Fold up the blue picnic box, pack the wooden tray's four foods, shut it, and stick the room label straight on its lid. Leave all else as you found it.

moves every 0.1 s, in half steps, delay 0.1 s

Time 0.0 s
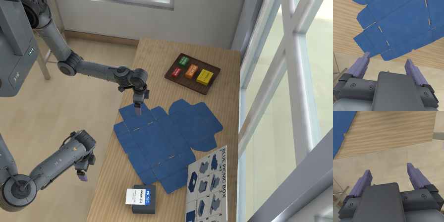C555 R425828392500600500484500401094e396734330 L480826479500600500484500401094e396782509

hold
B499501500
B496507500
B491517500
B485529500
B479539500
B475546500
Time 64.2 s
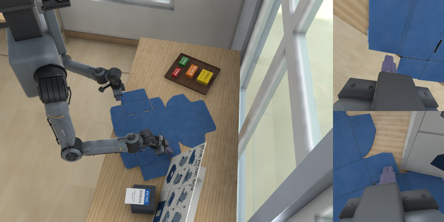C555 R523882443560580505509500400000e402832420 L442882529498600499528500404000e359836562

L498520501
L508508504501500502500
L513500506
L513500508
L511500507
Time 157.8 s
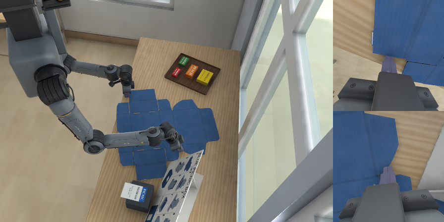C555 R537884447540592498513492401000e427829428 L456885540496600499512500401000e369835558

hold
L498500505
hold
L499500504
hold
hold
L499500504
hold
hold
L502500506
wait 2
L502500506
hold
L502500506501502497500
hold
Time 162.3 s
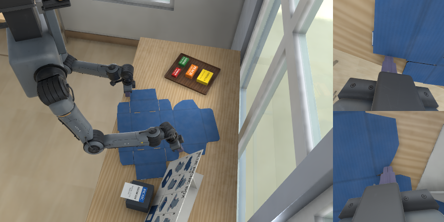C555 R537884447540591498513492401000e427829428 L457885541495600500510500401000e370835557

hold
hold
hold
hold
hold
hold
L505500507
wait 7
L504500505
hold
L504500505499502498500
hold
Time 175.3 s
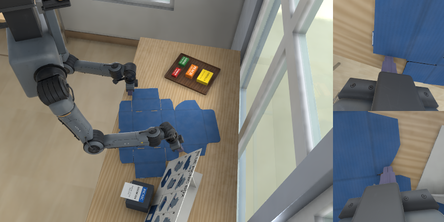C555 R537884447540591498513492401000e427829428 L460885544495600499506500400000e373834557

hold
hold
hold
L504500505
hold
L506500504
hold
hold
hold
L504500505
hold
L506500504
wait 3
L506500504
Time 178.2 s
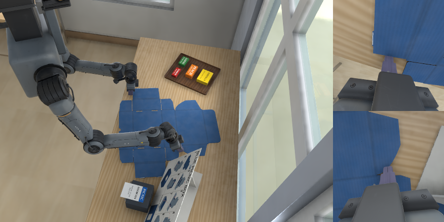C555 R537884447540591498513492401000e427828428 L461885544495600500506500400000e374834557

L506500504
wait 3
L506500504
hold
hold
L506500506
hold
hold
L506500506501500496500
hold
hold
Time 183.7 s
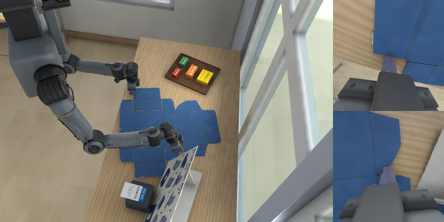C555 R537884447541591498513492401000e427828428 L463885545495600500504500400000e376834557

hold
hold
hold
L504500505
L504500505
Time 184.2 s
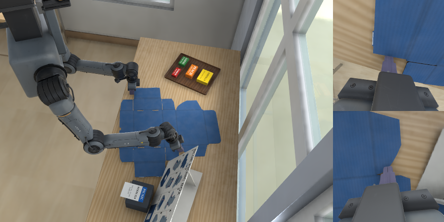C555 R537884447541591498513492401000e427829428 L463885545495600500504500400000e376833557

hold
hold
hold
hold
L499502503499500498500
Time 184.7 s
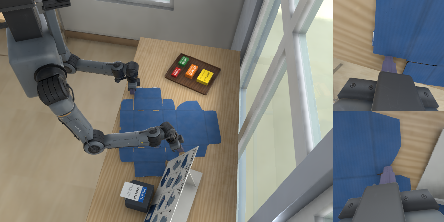C555 R537884447540591498513492401000e427829428 L464885546495600500504500400000e376833557

L499502503
hold
hold
hold
hold
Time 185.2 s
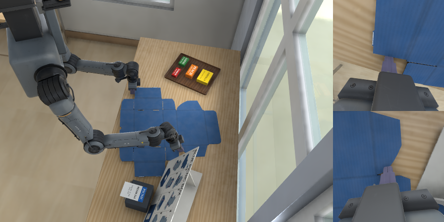C555 R537884447541591498513492401000e427829427 L464885546496600500504500400000e376833557

L497502503
hold
L496502501
hold
hold
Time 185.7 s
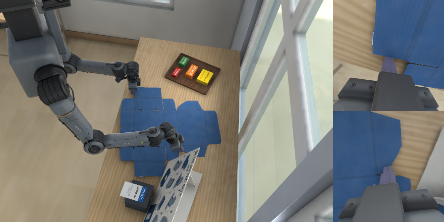C555 R537884447541591498513492401000e427828427 L465885546496600500504500400000e376833557

hold
L495502504500502500500
hold
hold
hold
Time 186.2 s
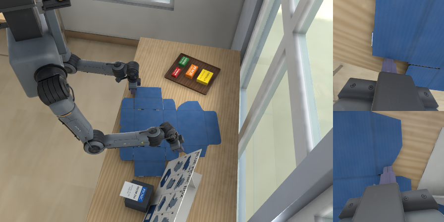C555 R537884447541591498513492401000e427829427 L465885546496600500503500400000e376833557

hold
hold
hold
hold
hold
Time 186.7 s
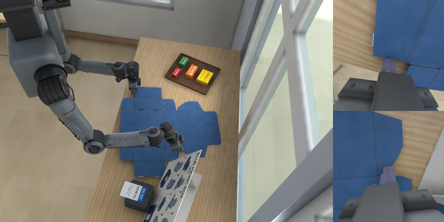C555 R537884447541591498513492401000e427829427 L465885546496600500503500400000e376833557

hold
hold
hold
hold
hold
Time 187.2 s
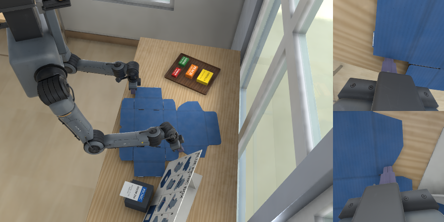C555 R537884447541591498513492401000e427829427 L465885546497600500503500400000e376833557

hold
hold
hold
hold
hold
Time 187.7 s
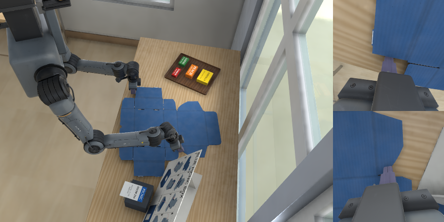C555 R537884447541591498513492401000e427829427 L465885546497600500503500400000e376833557

hold
hold
hold
hold
hold
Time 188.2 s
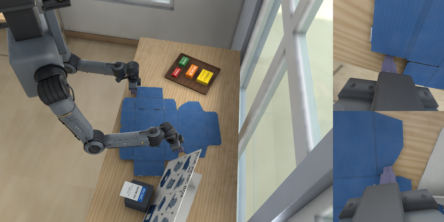C555 R537884447541591498513492401000e427829427 L465885546497600500503500400000e376833557

hold
hold
hold
hold
hold
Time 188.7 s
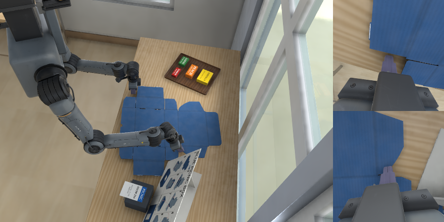C555 R537884447541591498513492401000e427829427 L465885546497600500503500400000e376833557

hold
hold
hold
hold
hold
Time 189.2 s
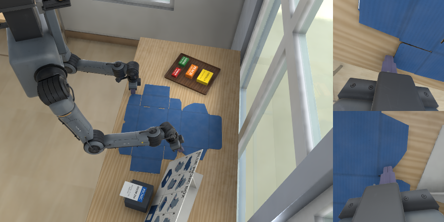C555 R537884447541591498513492401000e427829427 L465885546497600500503500400000e376833557

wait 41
R484498503 L490480501500498500500
R482468504 L486460503501498497500
R479440501499504498500 L489452504502494489500
R467432490500508494500 L501450504502490480500
R441440483501514491500 L503454501502488476500
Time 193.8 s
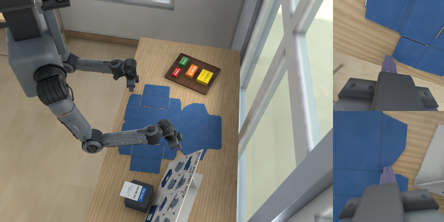C555 R533875447540591496511491401000e422831429 L463876547503600501507501400000e372834560

R424446476502518487540 L498460501504486475500
R420452465503518484540 L501460502504486475500
R427456449502518487540 L503462503502488476500
R441466430502518487540 L504476501501494485500
R453478415502516487540 L502492499501498496500
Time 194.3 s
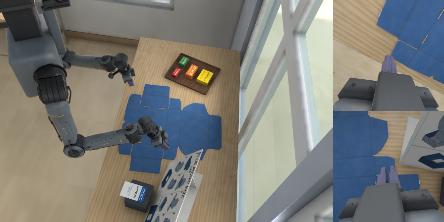C555 R513861437550586491494493400025e398833423 L464865547525597505519500402000e366835569

R462488403500514489540
R469492401501514491540e455502518
R472494402501514491540e467502527
R472492402501514491527e476504534
R470492402501514491500
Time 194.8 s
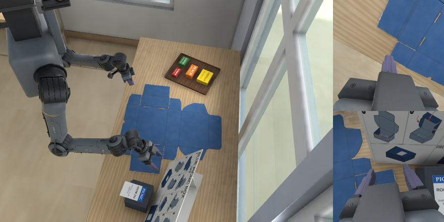C555 R504858413556581485482495402081e387834427 L464864547525597505519500402000e366834569

R469492401501514491500
R469494401501514491500
R471494400499514492500
R478496402499512492500
R489500404500510494500
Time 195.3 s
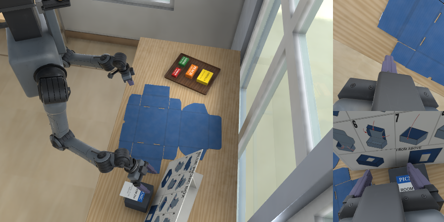C555 R496856386561577479469498405094e388835435 L464864547525597505519500402000e366834569

R507508419501508496500
R522514435
R531518443
R535518448
R534510463
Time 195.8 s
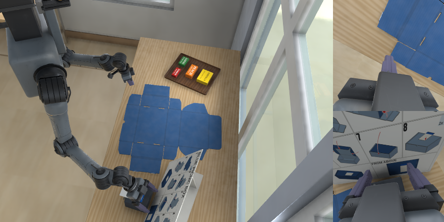C555 R499859365562575476464500407094e394834425 L464864547525597505519500402000e366834569

R531502480
R535500492500498500500
R542500494500494500500
R547502494500492500500
R549502495500492500500
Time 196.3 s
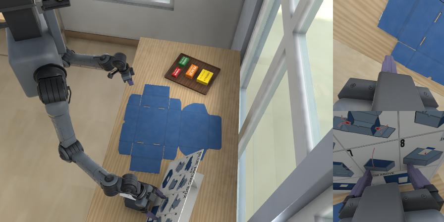C555 R510860358563575477466500406094e404831416 L464865547525597505519500402000e366834569

R547502496500492500500
R547502494500492500500
R547502494500490500500
R547502496500490500500
R547500494500492500500
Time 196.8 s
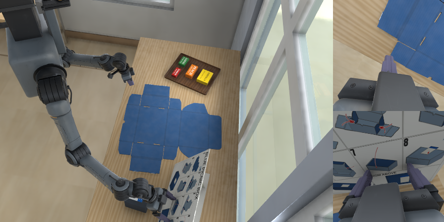C555 R521860357564574482473500404094e412828411 L464865547525597505519500402000e366834569

R547500494502492499500
R549502495502492499500
R549504495500490500500
R549504495500490500500
R547502496501492502500
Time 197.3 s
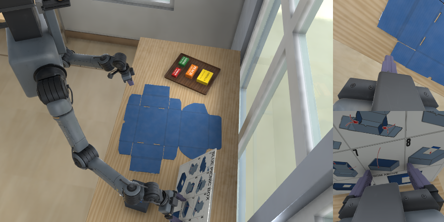C555 R534860355566574487481500402094e423822405 L464865547525597505519500402000e366834569

R547504496503492501500
R549502495502492499500
R547500496500492500500
R544500497500492500500
R529500498500494500500
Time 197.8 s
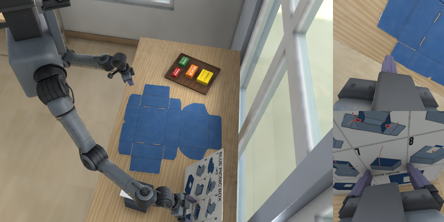C555 R548860354566574493489500401094e437812399 L464865547525597505519500402000e366834569

hold
hold
R498502501
hold
hold
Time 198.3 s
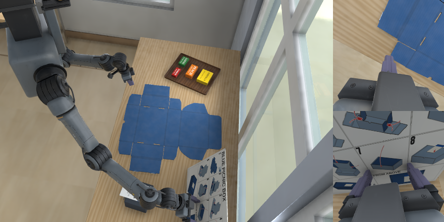C555 R551860354567574494491500400094e438811399 L464865547525597505519500402000e366834569

R499500498 L499500498
hold
R499498498
hold
hold
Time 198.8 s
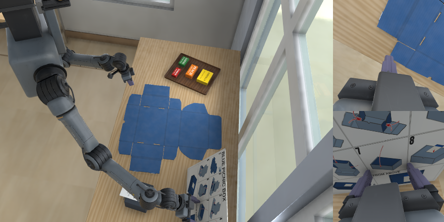C555 R550860354567574494491500400094e438811399 L464864547525597505519500402000e366834569

hold
R464490519 L513498531499498503500
R429478540500500500460 L527494565499496504500
R419480560499498503460 L529492577499494504500
R434482576500494506460 L532492578499494504500
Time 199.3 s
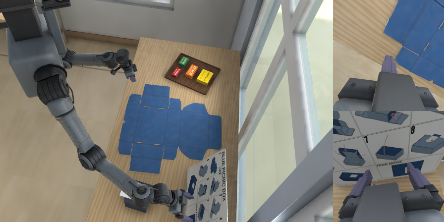C555 R539856361566575494492499400093e427820404 L468864558522597505522500402000e370834567

R459486593499490509500 L535492575499494503500
R479490609498488513460 L535492575499494503500
R487496619499486515460 L533492575499494504500
R491498620498486513460 L533492575499494504500
R493498617498486513460 L533492575499494504500
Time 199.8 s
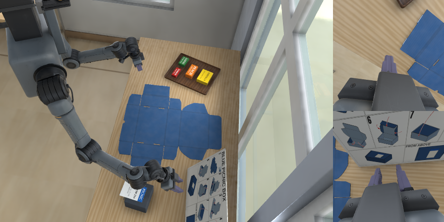C555 R531854386559581499501498400033e423826414 L476862576519598505526499404000e378833565

R491498618499484515500e530508572 L530492574499494504500
R494496616499484515500e538504589 L530492574499494504500
R500496619499486515500e535502606 L533492575499494504500
R506498619499486515500e529500594 L533492575499494504500
R515500615498486513500e524492562 L531492576501494502500
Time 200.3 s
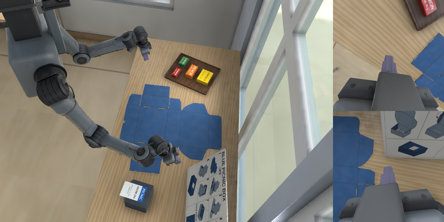C555 R530853418547588504515497401000e430828435 L485860597514599504532500405000e391827570

R527502607498486513500 L530492574501494502500
R538504603498488513500 L532492572499494504500
R549506602498488513500 L533492575499494504500
R556506599500488513500 L532492572499496504500
R559508596500488511500 L517494543
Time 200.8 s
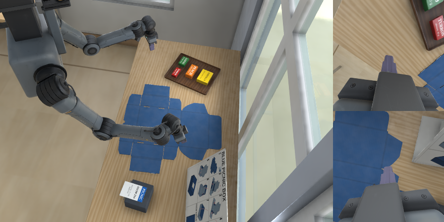C555 R540854448535593508527498404000e439824443 L494858618510599504537500407000e405818579

R560508593500488511500 L505498513500498500500
R560508591500488511500
R557506588500488511500
R536502555
hold
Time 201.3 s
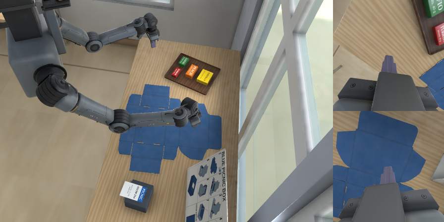C555 R556856473524597509537500407000e460807446 L496857622509599504538500407000e408814582

hold
R497502499500500500500
hold
L503498501
R500500500
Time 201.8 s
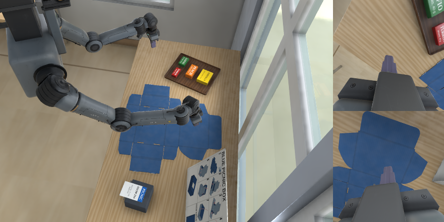C555 R556856473524597509537500407000e460807446 L495857621509599504538500407000e408814582

hold
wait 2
L498502501
hold
L500500500
hold
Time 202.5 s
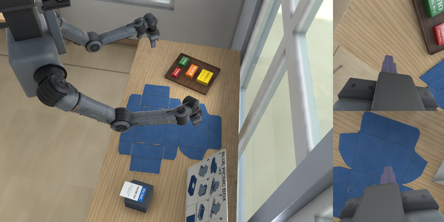C555 R556857473524597510537500407000e460807446 L495858621509599504538500407000e408814582

B498501496
B493505486
B487510472
B480516457
B475520445
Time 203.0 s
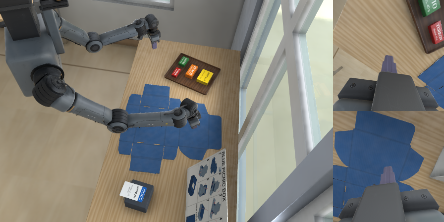C555 R549856463525597508532500405000e449807441 L498857615510599504532500405000e409814581

B471523436
B469526431
B468527429
B469526430
B471524435
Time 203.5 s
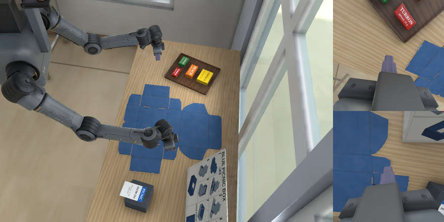C555 R519856430526597502509500400000e420807432 L503857590510600501510500401000e409814577

B475520443
B480516455
B485511468
B492506483
hold
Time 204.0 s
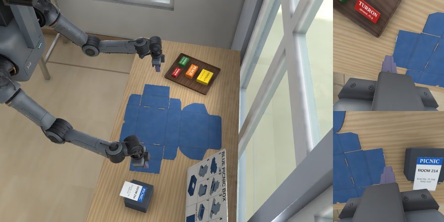C555 R487857408526597497489500401000e389807429 L503857567510600499490500401000e408814573

hold
hold
hold
hold
R465502485502502489500
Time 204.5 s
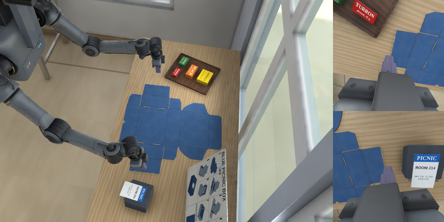C555 R487856407526597497489500401000e390807429 L504857567510599499490500401000e409814573

R429504468507504476500
R407510459508506474500
R411508457506506475500
R415506458505504473500
R416510455505504473500
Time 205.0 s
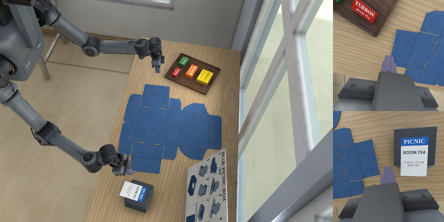C555 R470858400543590500486507401000e373822434 L503858567510600499490500401000e408814573

R424524453506506475500
R440536449508506476500
R462546448507504478500
R479554448503504480500
R492560448502504482500
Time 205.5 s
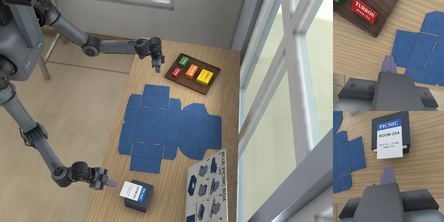C555 R452865387563577503484517403000e355830437 L503857567510599499490500401000e408814573

R502560453503502484500
R518546462503502490500
R533532473501502496500
R545522482
R543516485
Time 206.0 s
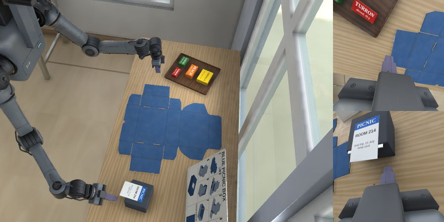C555 R454878375572569504485521403000e353829430 L504857567510599499490500401000e408814573

R534508488500500500500
R522502490500498500500
R518502490500494500500
R516502486500490500500
R519498483500488500500
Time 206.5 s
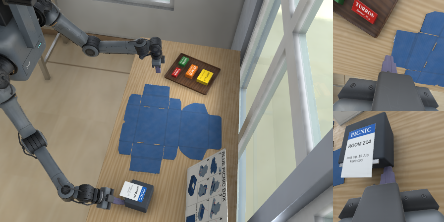C555 R463881372572569506488521403000e361823421 L503857567510599499490500401000e408814573

R525498481500490500500
R531498479500490500500
R534496482499490498500
R535490479499490496500
R534494477499490496500
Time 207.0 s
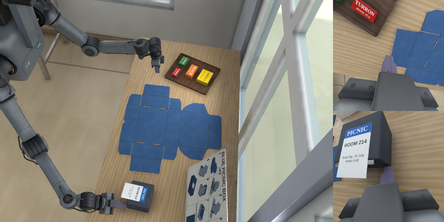C555 R465882368570570513497521402000e367815412 L503858567510600499490500401000e408814573

R532494470497490499500e549418447
R533492486499490498500e548412449
R504504505500500500510
R502504506500500500505
hold
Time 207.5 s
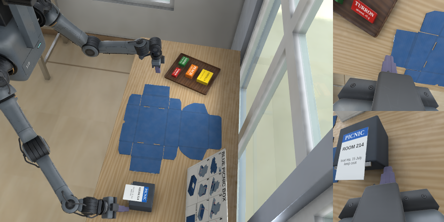C555 R468881364570570516501520402000e371808406 L503857567510599499490500401000e408814573

hold
hold
hold
R482496498502500499518
R459486498
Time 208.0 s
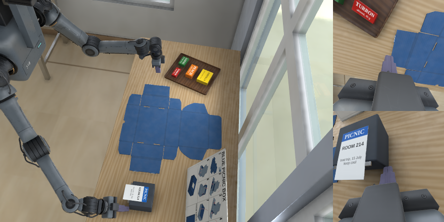C555 R468881364570569515501521402000e370809407 L504857567510599499490500401000e408814573

R438474505
R432462518499498503500
R439454536498500507495
R452454557498502511500
R473464580494502519500
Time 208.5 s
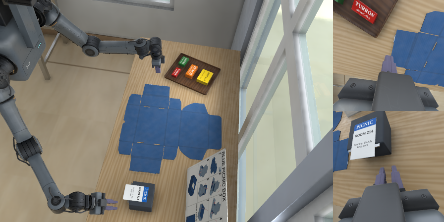C555 R453873368569571515501520402018e357821415 L503857567510599499490500401000e408814573

R495474593492502526500e506526559
R512480600492502531500e526516556
R522482598490502531500e538506548 L502502499
R536488589491502529500 L500520500
R553498577492504526500e558488533 L499540503
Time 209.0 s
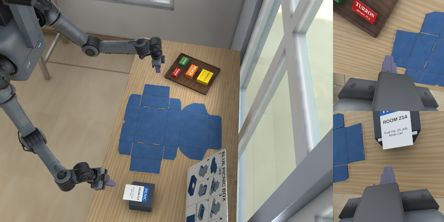C555 R451866392550586507494512401000e358827430 L504858567510599499490500401000e408814573

R571508558493502524500e556480514 L501548502
R584516540495500517500e552470486 L501548504
R587520524496502514500e554460466 L503546501
R587524518496502512500 L500544500
R589524517495500510500 L501526502
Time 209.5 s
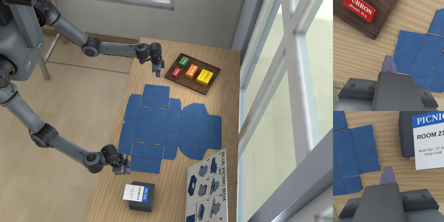C555 R473869407531595501490504401000e377818428 L504871568510600499490500401000e408815573

R584522517496502508500
R552512509498502505500
R517504500
hold
hold
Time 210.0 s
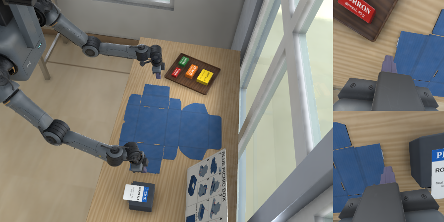C555 R487873410525597498489501401000e388808427 L504873568510599499490500401000e408815573

R500524494499500498500 L501526497499502498500
R500546489497500497500 L501552496
R497548492 L496552495
R498536501 L497538497
R503526503 L501526497
